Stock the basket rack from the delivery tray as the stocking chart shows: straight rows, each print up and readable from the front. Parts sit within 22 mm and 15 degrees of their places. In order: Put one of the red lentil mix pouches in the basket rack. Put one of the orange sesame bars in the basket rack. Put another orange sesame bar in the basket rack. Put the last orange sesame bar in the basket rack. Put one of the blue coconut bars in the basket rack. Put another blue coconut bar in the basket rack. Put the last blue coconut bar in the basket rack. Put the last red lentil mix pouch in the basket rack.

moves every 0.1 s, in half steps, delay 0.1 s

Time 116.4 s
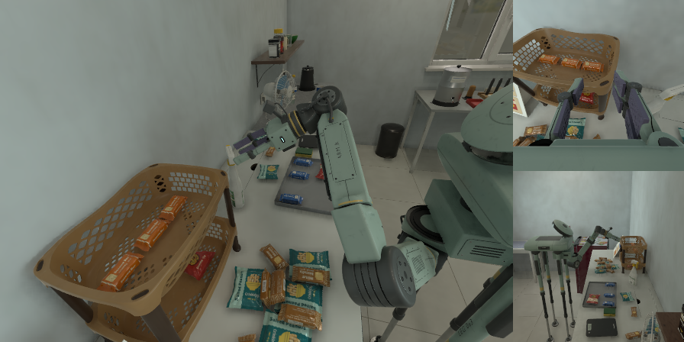C534 R484579386412547504505500600049e546601309

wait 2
R501504504
R502518521500502498500
R504544550501504496500
R511574584502506492500e466512538
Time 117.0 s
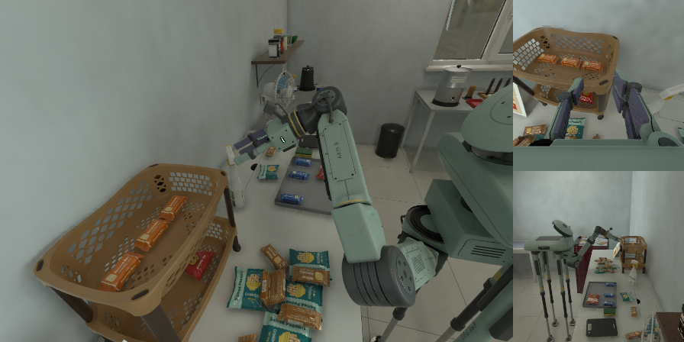C534 R484580388412547505505500600049e545601310

R523604613504508491500e452518555
R540628633502510488500e445522570
R562648644503512486500e444526584
R584662644501514484500e446528595
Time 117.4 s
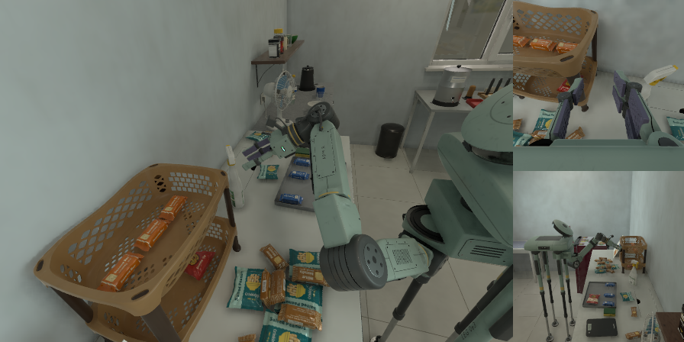C534 R489599409415552510510498599049e537604320

R601666631501516484500e453530598
R615664616501516484500e458530602
R618648590501516486500
R615632567499514487500
